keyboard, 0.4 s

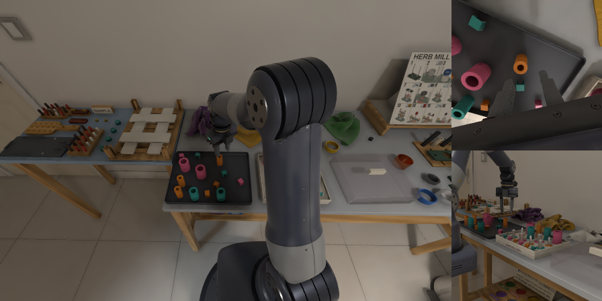R -13 571 476, 1 100 0, 78 0 63, 40. Base. Head 0 50. Camera 1472, 0 77 64, 100 0 0

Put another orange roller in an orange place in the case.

> a11 f7 w2
